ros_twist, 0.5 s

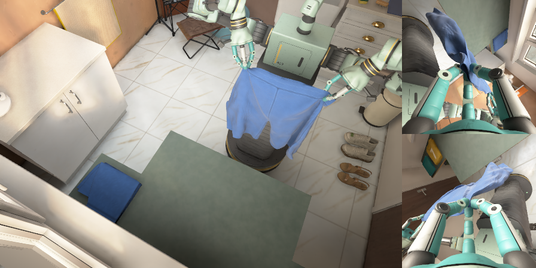R 427 -148 1435, 29 43 -85, -84 -32 -45, 2, tips 0 -7 147, 5 8 147, -9 5 147. L 431 188 1434, 30 -43 -85, 95 6 30, 0, tips 0 9 148, 6 -6 149, -4 -6 148. Base. Camera 1174 40 2183, -44 -23 -87, -47 88 0

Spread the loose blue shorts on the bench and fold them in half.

right_twist: {linear: {x: -0.007, y: -0.042, z: -0.041}, angular: {x: -0.05, y: -0.01, z: -0.02}}
right_gripper: {position: 0.041}
right_thumb: {thumb_x: 0.000, thumb_y: 0.000, thumb_z: 0.000}
right_index: {index_x: 0.000, index_y: 0.000, index_z: 0.000}
right_middle: {middle_x: 0.000, middle_y: 0.000, middle_z: 0.000}
left_twist: {linear: {x: -0.006, y: -0.042, z: -0.042}, angular: {x: 0.03, y: 0.00, z: 0.00}}
left_gripper: {position: 0.047}
left_thumb: {thumb_x: 0.000, thumb_y: 0.000, thumb_z: 0.000}
left_index: {index_x: 0.000, index_y: 0.000, index_z: 0.000}
left_middle: {middle_x: 0.000, middle_y: 0.000, middle_z: 0.000}
cmd_vel: {linear: {x: 0.000, y: 0.000}, angular: {z: 0.000}}
